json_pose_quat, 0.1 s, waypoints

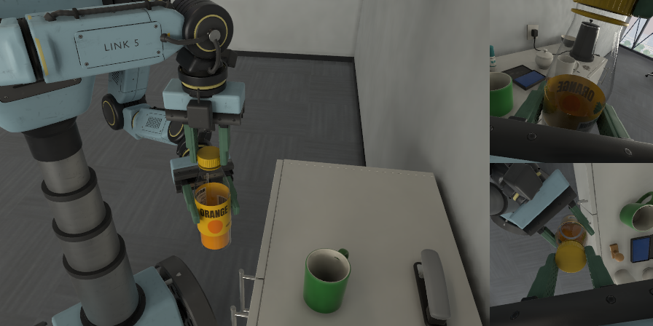R 376 174 296, -1 0 -100, 69 73 -1, 38. L 390 170 186, 94 -29 -19, -30 -95 0, 60. Camera 842 -79 674, -66 46 -60, 58 82 -1
{"right": {"position": [0.376, 0.174, 0.296], "rotation": [0.002, -0.370, -0.929, 0.002], "gripper": 0.038}, "left": {"position": [0.390, 0.170, 0.186], "rotation": [0.096, 0.762, -0.115, 0.630], "gripper": 0.060}}

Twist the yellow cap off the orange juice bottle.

{"right": {"position": [0.375, 0.174, 0.296], "rotation": [0.001, -0.134, -0.991, 0.003], "gripper": 0.028}, "left": {"position": [0.390, 0.170, 0.187], "rotation": [0.106, 0.761, -0.125, 0.627], "gripper": 0.051}}
